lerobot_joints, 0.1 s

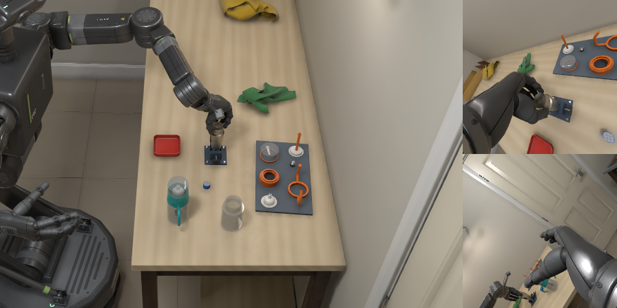R joints -4 35 77 131 97 -74 76, 295 -435 1180, 64 77 7, 77 -64 -3, 96, tips 15 -12 123, 21 106 124, 4 106 125, -13 107 122, -28 104 102. L joints 101 10 -95 71 63 -102 108, 599 80 978, 0 0 -100, -63 -78 0, 34, tips 15 -22 124, 21 -72 126, 4 -71 126, -13 -66 122, -28 -68 109. Torso joints 260. Base. Camera 719 -1328 2356, -3 69 -73, 99 12 7
{"right_j1.pos": -3.9, "right_j2.pos": 34.7, "right_j3.pos": 77.3, "right_j4.pos": 131.1, "right_j5.pos": 97.5, "right_j6.pos": -74.5, "right_j7.pos": 76.4, "right_grip.pos": 100, "right_thumb_x.pos": 14.9, "right_thumb_y.pos": -12.0, "right_thumb_z.pos": 123.1, "right_index_x.pos": 21.1, "right_index_y.pos": 105.6, "right_index_z.pos": 124.2, "right_middle_x.pos": 3.9, "right_middle_y.pos": 106.3, "right_middle_z.pos": 125.3, "right_ring_x.pos": -12.5, "right_ring_y.pos": 106.7, "right_ring_z.pos": 121.6, "right_little_x.pos": -28.2, "right_little_y.pos": 104.4, "right_little_z.pos": 102.2, "left_j1.pos": 101.2, "left_j2.pos": 10.5, "left_j3.pos": -95.1, "left_j4.pos": 71.1, "left_j5.pos": 62.9, "left_j6.pos": -101.6, "left_j7.pos": 108.0, "left_grip.pos": 36, "left_thumb_x.pos": 14.6, "left_thumb_y.pos": -22.1, "left_thumb_z.pos": 124.5, "left_index_x.pos": 21.4, "left_index_y.pos": -72.0, "left_index_z.pos": 125.7, "left_middle_x.pos": 3.7, "left_middle_y.pos": -71.1, "left_middle_z.pos": 125.8, "left_ring_x.pos": -12.7, "left_ring_y.pos": -66.1, "left_ring_z.pos": 122.0, "left_little_x.pos": -27.7, "left_little_y.pos": -68.5, "left_little_z.pos": 109.2, "t1.pos": 259.9, "forward.pos": 0.0, "left.pos": 0.0, "turn_left.pos": 0.0}

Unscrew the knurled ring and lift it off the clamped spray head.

{"right_j1.pos": -3.8, "right_j2.pos": 35.0, "right_j3.pos": 77.5, "right_j4.pos": 131.1, "right_j5.pos": 97.5, "right_j6.pos": -74.5, "right_j7.pos": 76.7, "right_grip.pos": 100, "right_thumb_x.pos": 14.9, "right_thumb_y.pos": -12.0, "right_thumb_z.pos": 123.1, "right_index_x.pos": 21.1, "right_index_y.pos": 105.6, "right_index_z.pos": 124.2, "right_middle_x.pos": 3.9, "right_middle_y.pos": 106.3, "right_middle_z.pos": 125.3, "right_ring_x.pos": -12.6, "right_ring_y.pos": 106.7, "right_ring_z.pos": 121.6, "right_little_x.pos": -28.2, "right_little_y.pos": 104.3, "right_little_z.pos": 102.2, "left_j1.pos": 102.3, "left_j2.pos": 20.7, "left_j3.pos": -95.3, "left_j4.pos": 84.3, "left_j5.pos": 60.8, "left_j6.pos": -85.3, "left_j7.pos": 86.4, "left_grip.pos": 42, "left_thumb_x.pos": 14.6, "left_thumb_y.pos": -18.9, "left_thumb_z.pos": 124.5, "left_index_x.pos": 21.4, "left_index_y.pos": -75.2, "left_index_z.pos": 125.7, "left_middle_x.pos": 3.8, "left_middle_y.pos": -74.7, "left_middle_z.pos": 125.8, "left_ring_x.pos": -12.7, "left_ring_y.pos": -75.3, "left_ring_z.pos": 122.0, "left_little_x.pos": -27.7, "left_little_y.pos": -76.7, "left_little_z.pos": 109.2, "t1.pos": 258.4, "forward.pos": 0.0, "left.pos": -0.1, "turn_left.pos": 0.0}
